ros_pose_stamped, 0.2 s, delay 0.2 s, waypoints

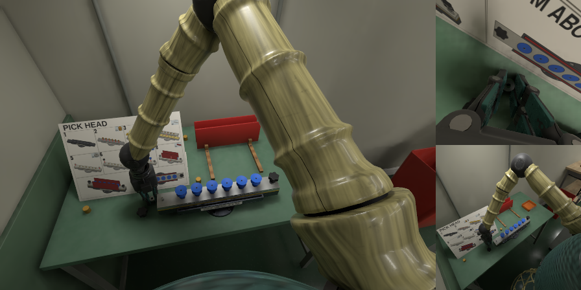R 633 38 872, 0 0 -100, 4 -100 0, 17. Base. Head -22 44. Camera 127 -31 1575, 67 -27 -70, -37 -93 0
pose: {position: {x: 0.6334, y: 0.0379, z: 0.8719}, orientation: {x: 1.000, y: 0.022, z: 0.000, w: 0.001}}
gripper: {position: 0.0167}
base: {forward: 0.0000, left: 0.0000, turn_left: 0.000}
head: {pan: -0.384, tilt: 0.768}

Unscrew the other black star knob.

pose: {position: {x: 0.6327, y: 0.0361, z: 0.8699}, orientation: {x: 1.000, y: 0.023, z: 0.001, w: 0.003}}
gripper: {position: 0.0359}
base: {forward: 0.0005, left: 0.0000, turn_left: 0.000}
